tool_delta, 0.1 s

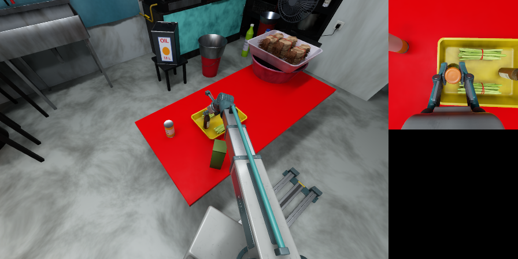R 83 767 696, -33 85 42, 79 0 61, 25. Base. Camera 925, 0 81 59, 100 0 0

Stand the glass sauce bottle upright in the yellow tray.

R498500503500500500492 B500500500
